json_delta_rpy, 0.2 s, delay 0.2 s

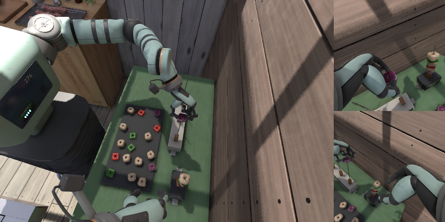R 545 -211 374, -8 41 -91, 98 18 0, 19, tips 13 17 104, 13 62 105, 5 36 62. L 600 32 267, -1 -46 -89, -100 1 0, 14, tips 14 -20 91, 15 -55 92, 5 -38 53. Base. Camera 566 -229 751, -4 51 -86, 98 17 6

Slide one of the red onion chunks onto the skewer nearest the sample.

{"left": {"position": {"x": -0.5, "y": -0.5, "z": -8.4}, "grip": 0.00}}
